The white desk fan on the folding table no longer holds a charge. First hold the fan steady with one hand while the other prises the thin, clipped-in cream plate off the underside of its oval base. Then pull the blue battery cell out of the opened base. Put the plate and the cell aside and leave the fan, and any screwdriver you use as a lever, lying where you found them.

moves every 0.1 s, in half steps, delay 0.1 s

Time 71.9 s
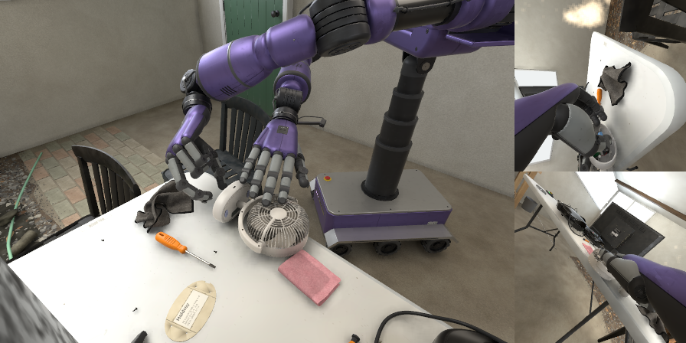C536 R511647417482591463486460409051t597682630i547751670m508769679r469753670l430715648e558571589 L464630401556568453562503578041t526452718i542384719m511385719r482429615l462431604e548524419

Rl500499501 L513512488
L507504495501500498500
Rm500499500
hold
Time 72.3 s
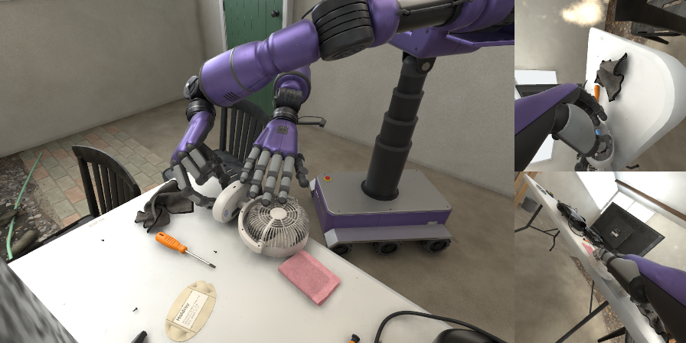C536 R511647417482591463486461409052t597682630i547751669m507769678r469753670l430715648e558571589 L466633399557567453562502578041t526452718i542384719m511385719r482429615l462431604e549525418

Rl500499502
hold
Rm501499502l500498502
Rm501498502l500499500 L503502497
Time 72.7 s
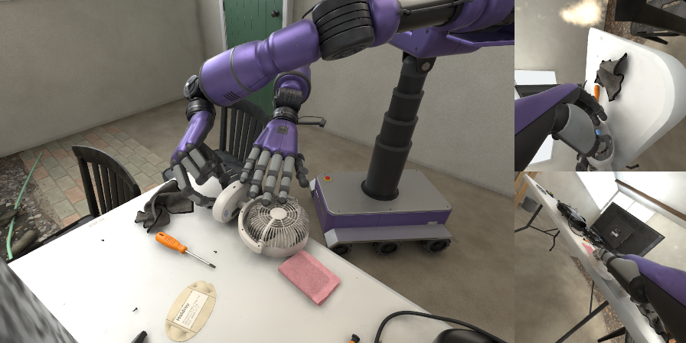C536 R511647417482591463486461409051t597682630i547751670m507768678r469753670l430715649e558571589 L466632399557567453562502578041t526452718i542384719m511385719r482429615l462431604e549525418

Rm500500501l500499501 L501502496
Rm500501500
hold
Ri499482517l500498502 L503500500
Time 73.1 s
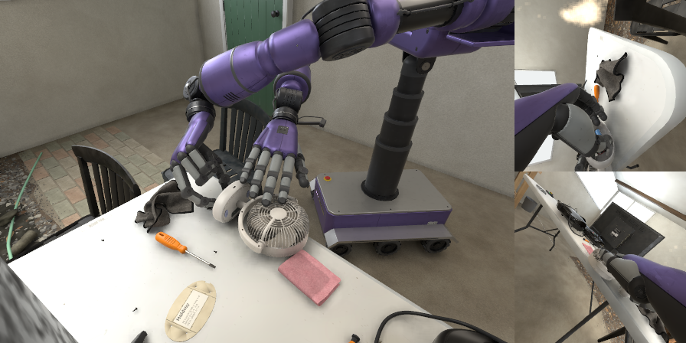C536 R511647417482591463486460409052t597682630i547751670m507769678r469753670l430715649e558571589 L466633399557567453562502578041t526452718i542384719m511385719r482429615l462431604e549525418

L504500498
L509500489503498497500
L517502483504496495500
L519502482505496497500
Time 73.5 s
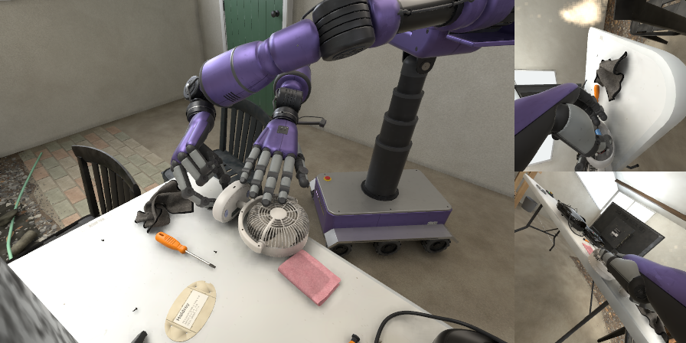C536 R511647417482591463486461409051t597682630i547751670m507769679r469753670l430715649e558570589 L466633398558567454562501578041t526452718i542384719m511385719r482429615l462431604e549525417

L516502488
Ri500483517 L511500494
L511500496
L510500495
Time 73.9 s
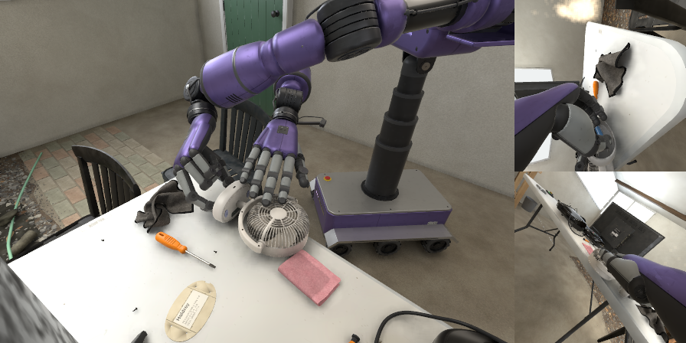C536 R511647417482591463486461409052t597682630i547751669m507769679r469753670l430715649e558570589 L470633396559568456561498579041t526452718i542384719m511385719r482429615l462431604e551524412

Rm500502497 Le486518531
hold
Rm500499500
Rm500498502
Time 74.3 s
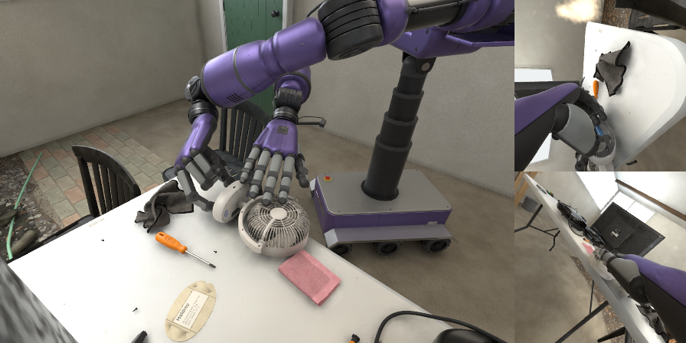C536 R511647417482591463486461409053t597682630i547751669m507770676r469753670l430715649e558571589 L470633395559568456561498579041t526452718i542384719m511384719r482429615l462431604e551523412

hold
hold
L501502498
Rl501499502 L499500502
L499500502
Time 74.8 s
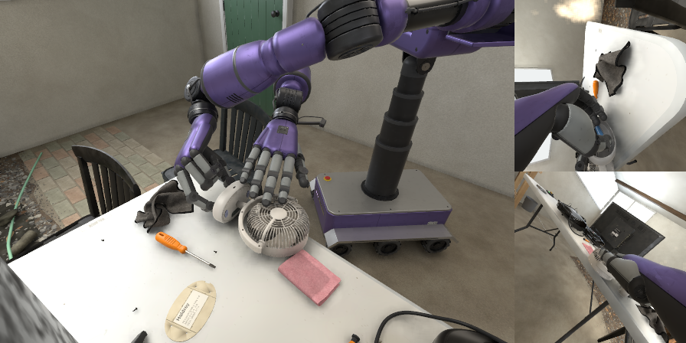C536 R511647417482591463486461409052t597682630i547751669m507769678r469753670l430715649e558571589 L470633395559567456561498579041t526452718i542384719m511384719r482429615l462431604e551524413

Ri500482518
hold
Rl500499501
Lt500503500i500497500m500497500
L500502497501502498500
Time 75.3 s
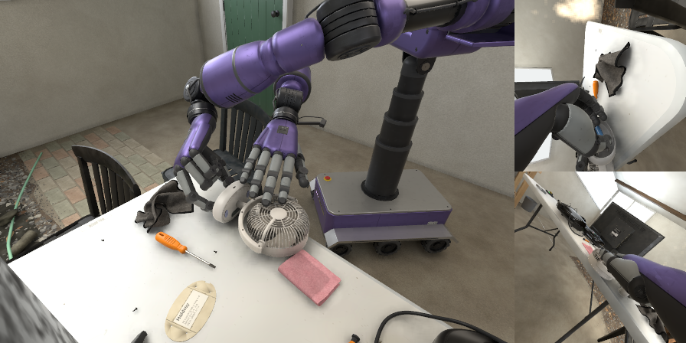C536 R511647417482591463486461409052t597682630i547751669m507769678r469753670l431715649e558571589 L470633396559567456561498579041t526452718i542384719m511384719r482429615l462431604e550524414

Ri499482518 L498502496503504497500i500498500m500498500
Rl500498502 L502502494
L507500495
L508500497
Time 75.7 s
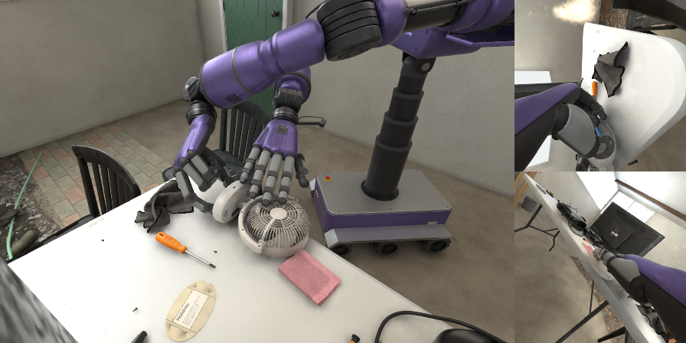C536 R511647417482591463486461409052t597682630i547751669m507769678r469753670l430715649e558571589 L470633395560567456562496578047t526454718i542382719m511382720r482429615l462431604e551524413

L505500497
hold
L504502498
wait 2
Rl500498502 Lt500495500i500504500m500505500
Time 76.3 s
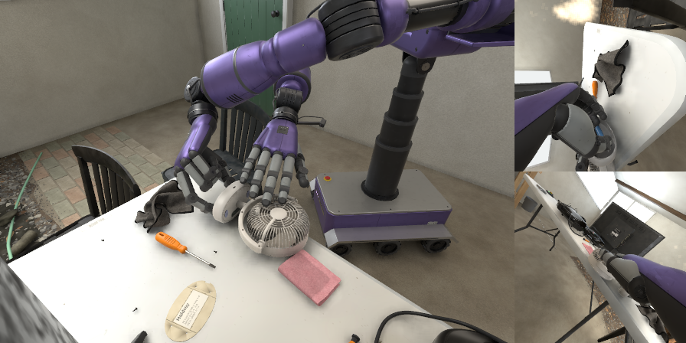C536 R511647417482591463486461409052t597682630i547751669m507769678r469753670l430715649e558571589 L470633395559567456562497578046t526454718i542382719m511382719r482429615l462431604e551524412

hold
L504500498t500495500i500504500m500505500
Lt500496500i500504500m500499500
Lt500501500i500504500
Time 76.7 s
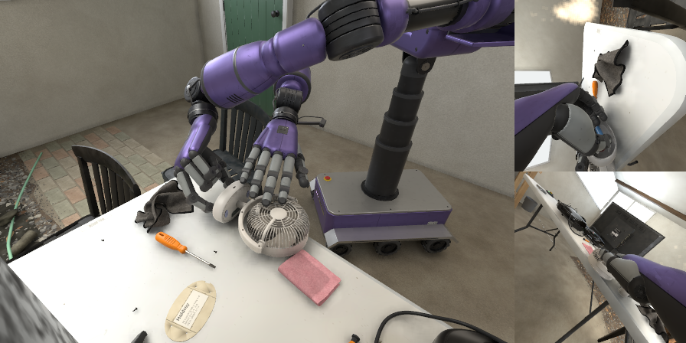C536 R511647417482591463486461409052t597682630i547751669m507769678r469753670l430715649e558571589 L470633395559567455562497578037t527449718i542387719m511384720r482429615l462431604e551524412

Li500505500m500500499
Li500504500
Li500505500
Li500505500
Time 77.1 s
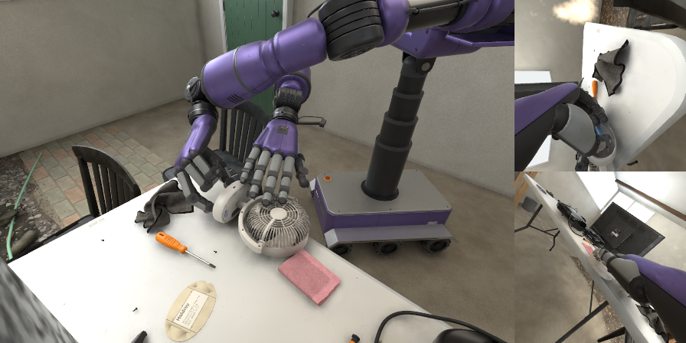C536 R511647417482591463486461409052t597682630i547751669m507769678r469753670l430715649e558571589 L470633395559567456562497578036t526451718i542393719m511383719r482429615l462431604e551524412

Li500505500
Li500505500
Rl500499502 Li500505500
Li500505500
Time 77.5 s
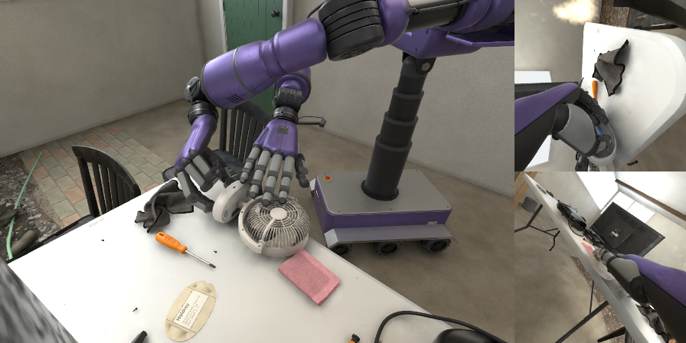C536 R511647417482591463486461409052t597682630i547751669m507769678r469753670l430715649e558571589 L470633395559567456562497578033t526451718i542400719m511383719r482429615l462431604e551524412

Li500505500
Rl499500500 Li500505500
Rl500499501 Li500505500
Lt500492499i499503499m500503499l501500499
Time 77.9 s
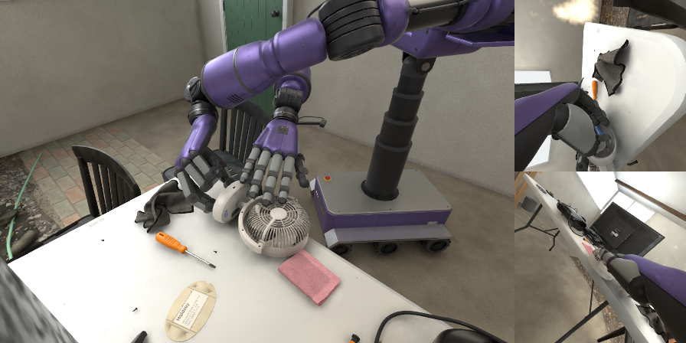C536 R511647417481591463486461409052t597682630i547751669m507769678r469753670l430715649e558571589 L470633395559567456562497578030t526451718i542406720m511383719r482429615l462431604e551524412

Lt502475494i497509496m499511497r500500496l501500496
Rl500499500 Lt503462487i496515493m499518493r500500495l501499495
Lt504457484i497515493m499522491r500500495l501499496
Lr500499495l501499496
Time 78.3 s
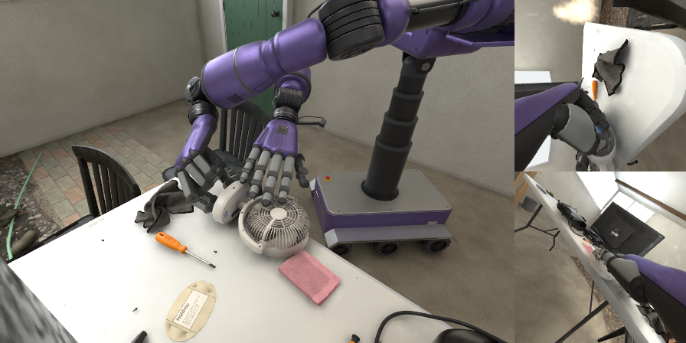C536 R511647417482591463486461409052t597682630i547751669m507769678r469753670l430715649e558571589 L471633395559567456562497578017t528444717i538422713m511379721r483429610l463431599e551524412

Rl500499501 L500502497r500499495l501499496
Ri500482518l500498502 Li499501499r500499495l501499496
Lr500499495l500499496
Rl500498503
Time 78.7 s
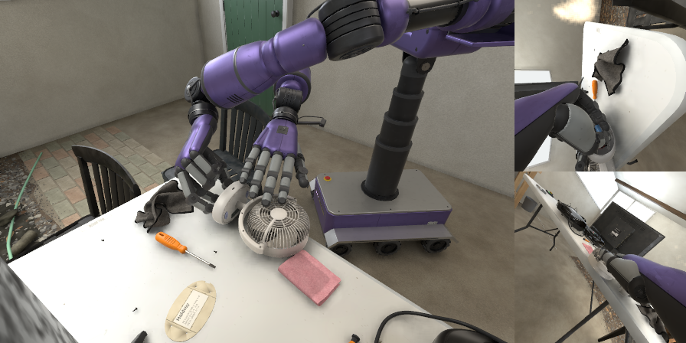C536 R511647417482591464486461409052t597682630i547751669m507769678r469753670l430714649e558571589 L471633395560567456562496579016t528443716i537422712m512379721r483429604l463429594e551524412

Rl500499502 Lr499499495l500499496
Rm500499501
Rm500500501l500499501 L500502500i500503499r499498497l500499497
Ri500481518 L499502504
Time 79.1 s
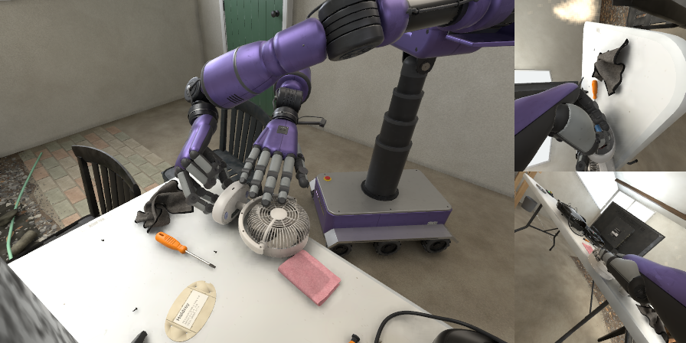C536 R511647417482591464486461409052t597682630i547751669m507769678r469753670l430715649e558571589 L471633395560567456562496578016t528443716i537422712m512378721r482428599l462428590e551524412

L496500507r500497499l500499499
Rm500499500 L494500510502500501500
Rl500500501 L489500512
L488500514
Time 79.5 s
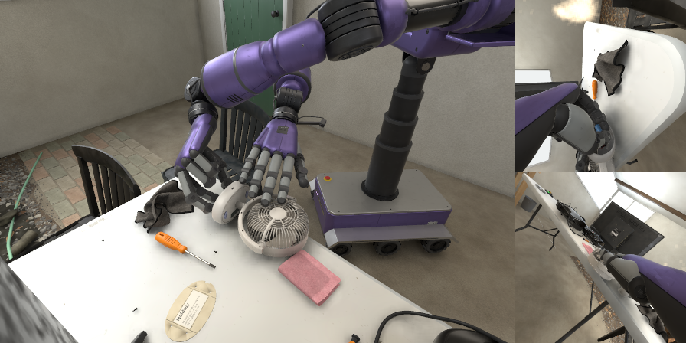C536 R511647417482591463485460409051t597682630i546750670m507768679r469753670l430715649e558571589 L470633396560567456562496579016t528442716i538422712m512378721r483425598l461427589e551524413

L487500515
Ri502483517l501501499 L484500515
L480498517
Ri504484516 L477496520
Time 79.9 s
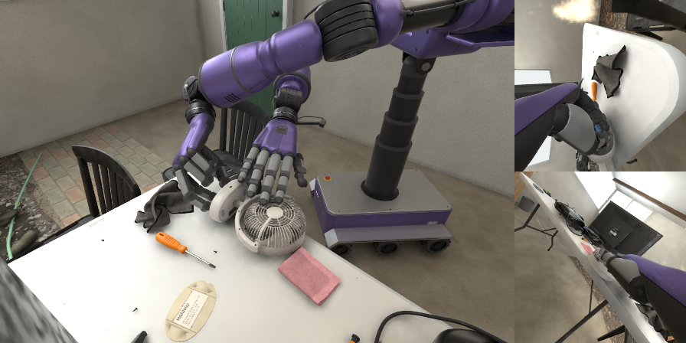C536 R510647417482591463484460410051t597682630i543750671m507768678r469753670l430716648e558571590 L468633398560567456561496579010t527438715i538421713m511381720r483425598l461427589e549526417

Ri505484516l500500499 L475492523
Ri505485515 L479490518t505473490i496515495m499507500r499499499
Ri506485515l500498501 L484492512t502513506i501495503m501489508r500505517l502505515
Rl500496504 Lt502511507i501496503m501491508
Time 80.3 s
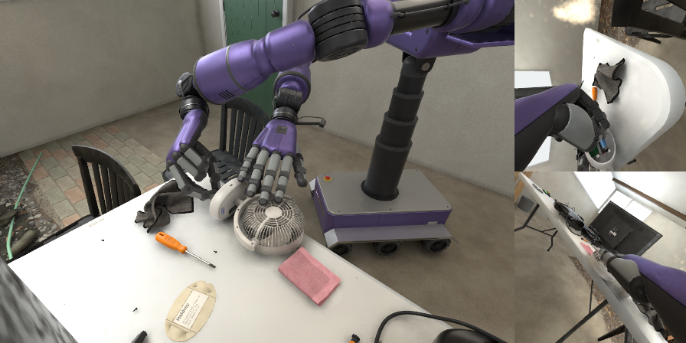C536 R510647417482591463484460410051t597682630i544750671m507768678r469753670l430717646e558571590 L462632402560567457561496579000t524426712i540412718m510403714r482427603l462429593e547527423

Ri507485515 Lt502507505m501496505
R505528507 Lt501498502
Ri508486514l500496504 L503500500t500495500m500505500
R507500501500500500500l500496505e502496491 L503500500t500495500m500505500
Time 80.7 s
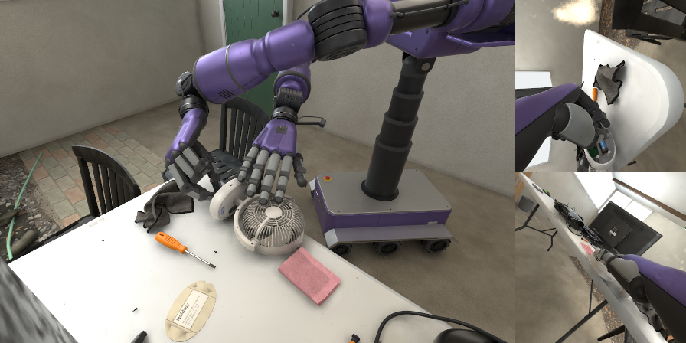C536 R510647417482591463484460410051t597682630i544750671m507768678r469753670l431716647e558571590 L462632402560567456562496578003t526432718i541409720m511399719r483430615l463432604e547527423

Ri508486513l500496505 L504500498t500496500m500505500
Ri504490509l500501500 Lm500505500
Ri501496504l500503497 Lm500505500
Ri500494506 Lt501490497i499505498m499504498r500500499l500500499
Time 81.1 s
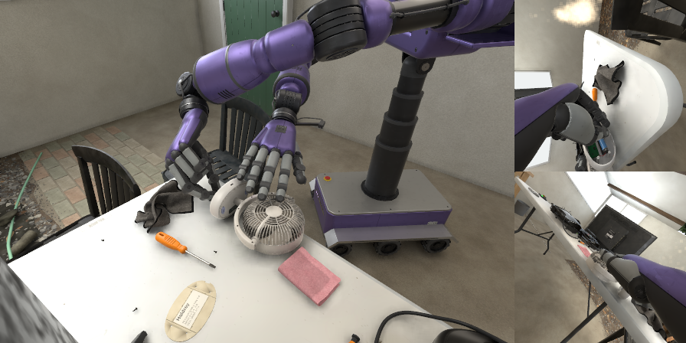C536 R510646416482589458483455412047t597682630i551742679m507768678r469753670l431713651e558574592 L462632402559567456562496578000t526428718i541408720m511405719r483430615l463432604e547526422

Ri499495505 Lt502477492i497511496m499509495r500499496l501499496
Ri498496504 Lt503469487i496515493m499512493r500500495l501499495
Ri497497503 Lt503473489i497514494m499510494r500500495l502499496
Ri498498502 Lt502481493i498510496m499507497r500499495l501499496
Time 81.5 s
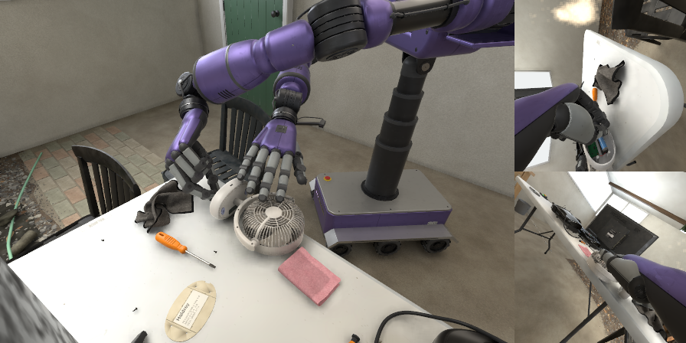C536 R510646417482590459484457411048t597682630i549744677m507768678r469753670l431715649e558573591 L462632402560567456562496579000t526423716i541409719m511409717r483430610l463431599e547527422

Ri498499501 Lt502486494i498508497m499505498r500500496
R506508505513500501500i499500500 L504498498t501497497i499499499m500497500r500500499l501500500
R505508507516500500500i499500499 L507498498501502498500t500517500i503484501m500483501r500500504l500501503
R505508507516500500500i500501499 L507500498t499529502i502475502m500482501r500500504l499500505
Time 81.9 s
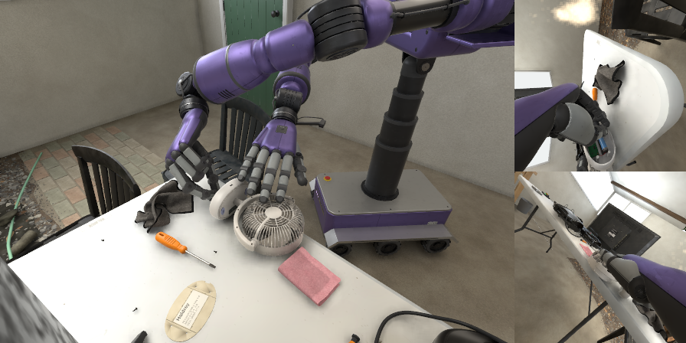C536 R510647417482591462484459410050t597682630i547748672m507768678r469753670l430715649e557571590 L463632402560567456562496578000t526427715i542404719m510402718r483430609l463430598e547526422

R503512505516498500500i500500499 L507500495501502498500t499529502i500478501m500478502r500500504l499500505
R503512505516498500500i501500500 L507500495500502497500i498487499m501487501r499500504
R505512504515500498500 L507500495500502497500i499495499r499500504l501501502
R506514505515500498500i501497504l500498502 L508502497501502498500t501501500
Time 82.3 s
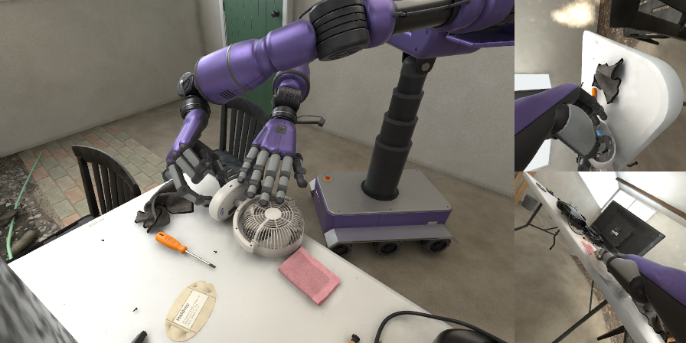C536 R510647417482592465485462409053t597682630i546753667m507769677r469753670l430717647e557568588 L464632401560566455564495577048t525455717i542381719m511381719r482430614l462431603e548526420

R506514505517500499500i501496505 L508500497501502498500l501501501
Ri502495506m500499502l500497504 L508500497501502498500r500500501
R506516505m501498503l500497504 L507500498503502497500i499501500m500501500
R505516507i502494507 L505500497t500499501
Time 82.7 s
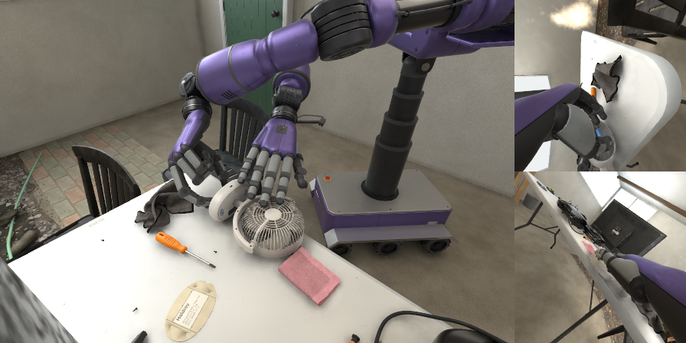C536 R510647417481592466486463408053t597682630i546753666m507770677r469753670l430717647e557567588 L465632401560566455565493576048t526455717i542381720m511381719r482430615l463432604e548526419

R505516507518500497500i503493508l501496504 L505500497501502498500i500501500
Rl501496505 L505500497
Ri503493508m501497503 L505500497500502497500
Ri503493508l501496505
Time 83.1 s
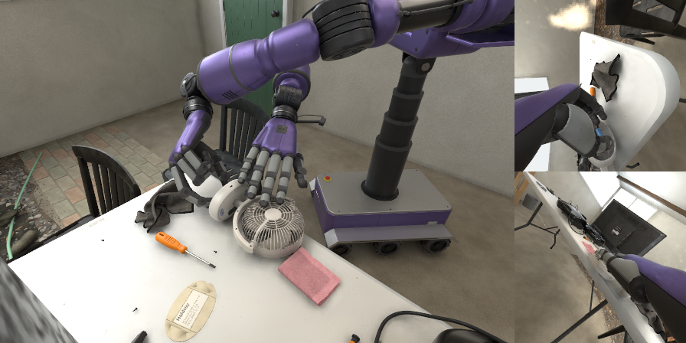C536 R510647417482592466485463408053t597682630i545753667m507769678r469753670l430716648e556567588 L465632400560565454566492575046t526454718i542382720m511382719r482430616l463432604e549525417

Ri504493509
Ri504492509m502498503
Rl501496505
Ri505494506l501496505 L504500498
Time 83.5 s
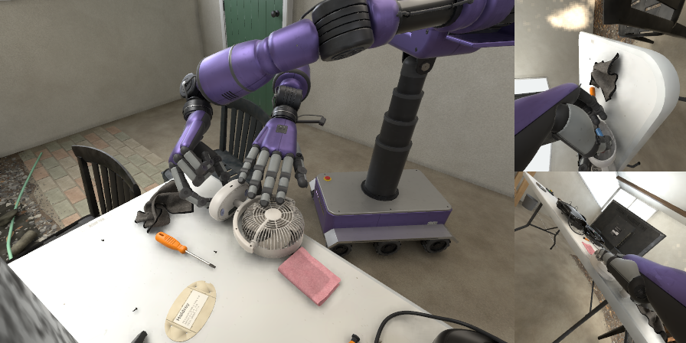C536 R510647417482592465485463408052t597682630i545752669m508768678r469753670l430716648e556567588 L465633400560565454566491575046t526454718i542382720m511382719r482430616l463432604e549526418

Ri505492508
hold
Rl501496504 L508498491503500500500
Rl502496504 L513500485504500501500
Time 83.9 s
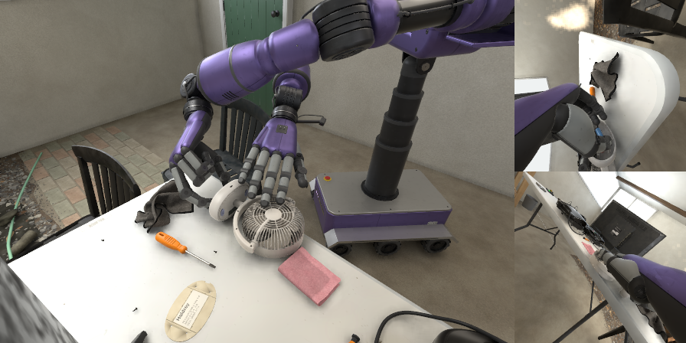C536 R510646417482592465485463408052t597682630i545751669m508768679r469753670l429715649e557567588 L466633400560565454566491574046t526454718i542382720m511382719r482430616l463432604e549525417

Ri506492508l502496505 L516500482
Ri506492509m501498501l502496505 L513500488503498500500
L511500494
Ri506492509 L510500495
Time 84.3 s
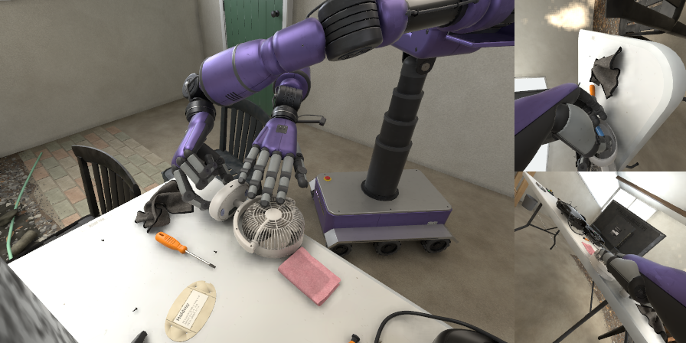C536 R510646417482592465485463408051t597682630i546751669m508768678r469753670l430715649e557567588 L468633397560567456566490575046t526454718i542382720m511382719r482430616l463432604e551524412

Rm500498502l502495505
Rm500497503 L505500497
hold
Rm499497504
Rm499499502
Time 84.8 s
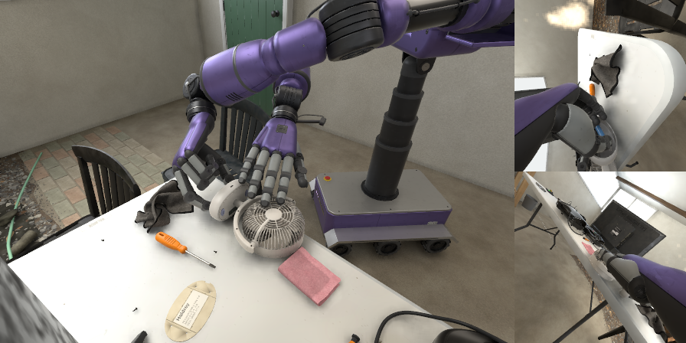C536 R510646417482592465485463408051t597682630i547751669m509767679r469753670l431714649e556567588 L469633397560566456566490575045t526454718i542382720m511382719r482430616l463432604e551524412

Ri506492508m499498503 Lt500501499
Rm499499502 Lm500499500
Rl500496505 L505498497500502500500
Rm499499501 L508498497500504500500
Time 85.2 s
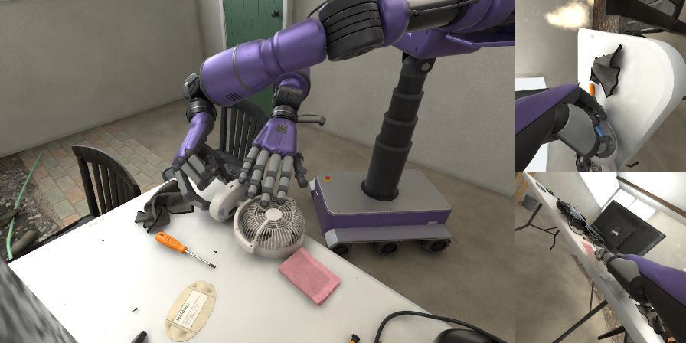C536 R510646417482592465485463408051t597682630i547751669m508768679r469753670l431714649e556567588 L469633397560566456566490575046t526454717i542382720m511382719r482430616l463432604e551524412

Rm499499501l500496504 Lt500500501
Rm499499501 Lt500501501
Ri505492509
Rl500496505
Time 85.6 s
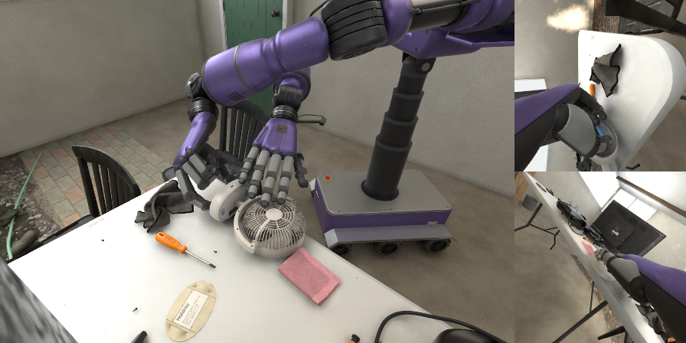C536 R510646417482592465485463408051t597682630i547751669m508768679r469753670l431714649e556567588 L469632396559566454567490573045t527453718i542382720m511382719r482430616l463432604e552523410

Rm499499501 Lt499497500i500505500m500504500
Lt499496500
Rl499496504 Lt499496500i500506500m500499500
Lt499495500i500506500
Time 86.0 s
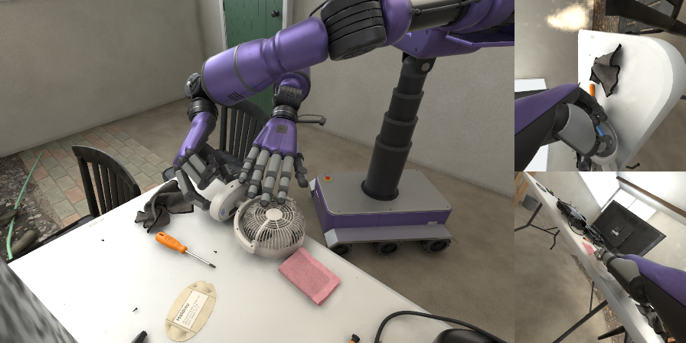C536 R510646417482592465485462408051t597682630i547751669m507768679r469753670l431715649e556567588 L469632397560566454567490573041t527452718i542387720m511382720r482430616l463432604e552523410

Lt499495500i500506500
Ri504492509l499497504 Lt499494500i500506500m500501500
Rm500499500 Lt500493499i500506500m500501500
Ri504491509 Lt500493499i500506500
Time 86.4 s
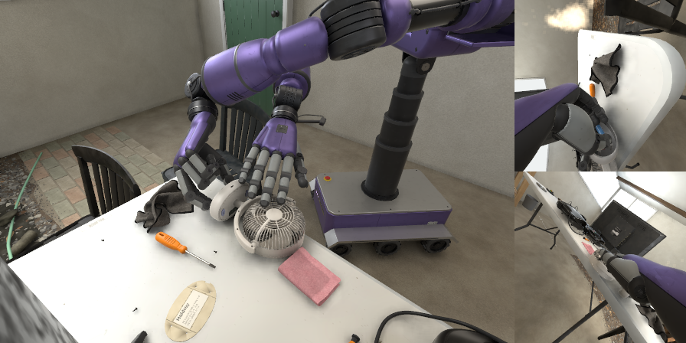C536 R510646417481592465486463408052t597682630i547752669m507768678r469753670l431715649e556567588 L470632397560566455567490574035t527448718i542394720m511381720r482430616l463432604e552523410

R503520508518500497500i504492509l499497503 Lt499494500i500506500
Ri504491509m500498502l499498502 Lt499499500i500506500
Rm500498503 Lt499500499i500506499
Rm500498504l499497503 Li500506500
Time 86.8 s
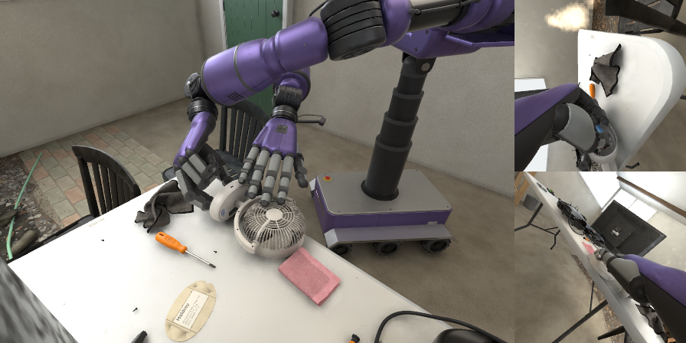C536 R510646417482592465486463408051t597682630i547752669m507768678r469753670l431715649e556567588 L470632397560566455567490574028t527446719i542402720m511381720r482430616l463432604e552523410

Ri504491510m500498503 L504500498i500505500
Rm500499501 Lt500482495i498506497m500508497r500499498l500500498
Rm501499501 Lt502466490i496512494m499516495r500500495l501500495
Ri503490510 Lt504454483i496515492m499522491r500500495l501499495
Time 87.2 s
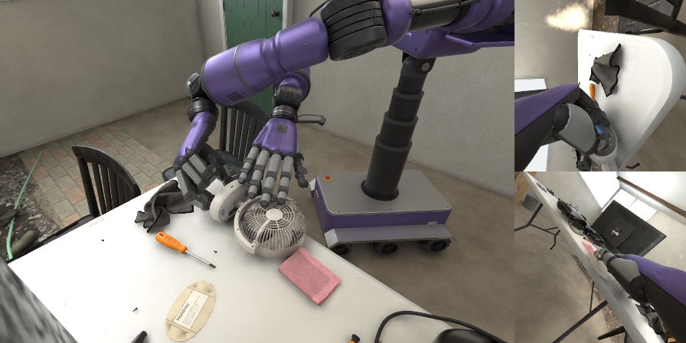C536 R510646417482592465486463408052t597682630i547752669m507768679r469753670l430715649e556567588 L470633397560566454567490573024t527446718i540411717m511380720r482430614l463431603e552523410

Rm501499501l499497503 Lr500500495l501499496
L502500501500500500500i499505498m499526490r500499495l501499496
Li499503499r500499495l501499496
L503500503r500499495l501499496
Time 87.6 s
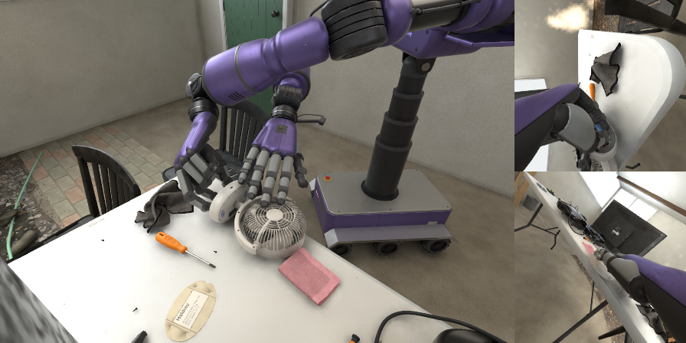C536 R510646417482592466485463408052t597682630i547751669m508769678r469753670l429715649e557567588 L470632397559566454567490573016t528440717i538421713m511376721r483430607l463430596e552523410

Ri503490511m500499502 L503500503r500499495l500499496
L502500504
L502500504r499499496l500499497
Rm500499500
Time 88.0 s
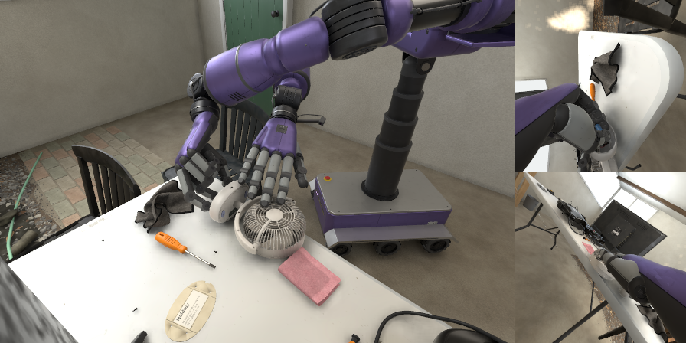C536 R510646417482592466486463408052t597682630i547752669m508769678r469753670l430715649e556567588 L470632397559566453568491573016t528440717i538420713m511375721r483429602l462429592e552523410

Rm500500499l500498503 Lr499498497l500498498
Rm500499501l501498503
Ri503489512 Lr500497499
Rl500498502
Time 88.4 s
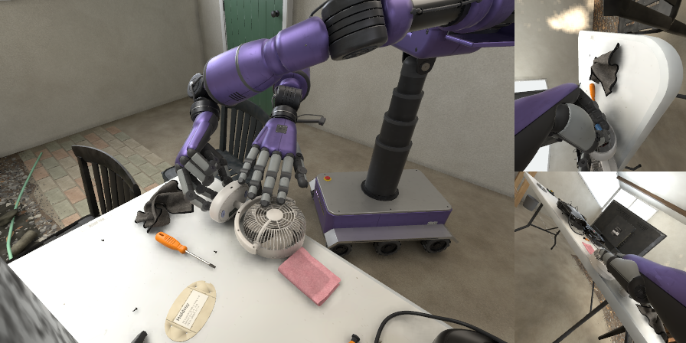C536 R510646417482592466485463408052t597682630i547752669m508769678r469753670l430715649e556567588 L470632397559566453568491573015t528439717i538420713m510375721r482427599l461426589e552523410

Ri502489512l500498501
hold
Rl501498502 L502500504502500501500
Ri502488512m500498502l501497503 L499500507500502500500
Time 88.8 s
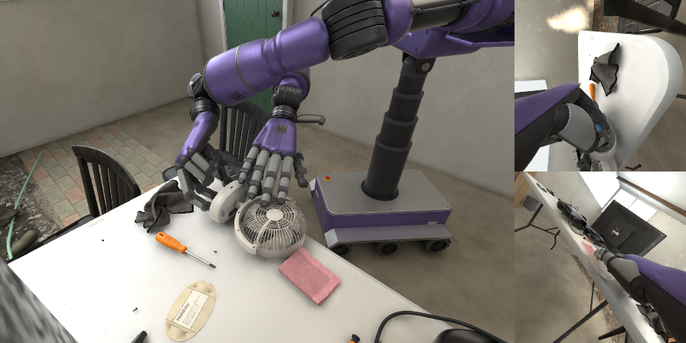C536 R510646417482592465486463408052t597682630i547752669m508769678r469753670l430715649e556567588 L470632397559566453568491573015t528439717i538420713m510375721r483425599l461426589e552523410

L496500507501502498500
Rl501497504 L493500508501502498500
R501522508l501497504 L492500509502502501500
Rm501499501 L491498511e481516540
